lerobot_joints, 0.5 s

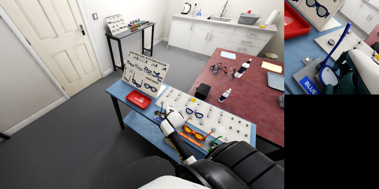R joints -15 16 109 -9 -58 53, 387 -350 22, 17 9 -98, 78 -62 8, 20, tips 17 23 106, 17 70 108, 6 45 64, -10 42 57, -22 42 52. Torso joints 462. Base. Head -23 47. Camera 63 -35 714, 63 -26 -73, -39 -92 0
{"j1.pos": -14.9, "j2.pos": 16.4, "j3.pos": 108.8, "j4.pos": -9.3, "j5.pos": -58.0, "j6.pos": 53.2, "grip.pos": 21, "thumb_x.pos": 16.6, "thumb_y.pos": 22.7, "thumb_z.pos": 106.4, "index_x.pos": 16.8, "index_y.pos": 70.2, "index_z.pos": 108.0, "middle_x.pos": 6.0, "middle_y.pos": 44.8, "middle_z.pos": 64.4, "ring_x.pos": -10.2, "ring_y.pos": 42.3, "ring_z.pos": 57.3, "little_x.pos": -21.8, "little_y.pos": 41.5, "little_z.pos": 51.8, "t1.pos": 462.4, "forward.pos": 0.0, "left.pos": 0.0, "turn_left.pos": 0.0, "pan.pos": -22.9, "tilt.pos": 47.1}

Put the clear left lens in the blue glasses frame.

{"j1.pos": -14.9, "j2.pos": 16.4, "j3.pos": 108.7, "j4.pos": -9.2, "j5.pos": -57.9, "j6.pos": 53.2, "grip.pos": 28, "thumb_x.pos": 15.1, "thumb_y.pos": 18.1, "thumb_z.pos": 106.3, "index_x.pos": 15.9, "index_y.pos": 75.2, "index_z.pos": 108.1, "middle_x.pos": 6.0, "middle_y.pos": 44.9, "middle_z.pos": 64.5, "ring_x.pos": -10.3, "ring_y.pos": 42.5, "ring_z.pos": 57.2, "little_x.pos": -21.3, "little_y.pos": 41.1, "little_z.pos": 52.0, "t1.pos": 462.4, "forward.pos": 0.0, "left.pos": -0.1, "turn_left.pos": 0.0, "pan.pos": -22.9, "tilt.pos": 47.1}
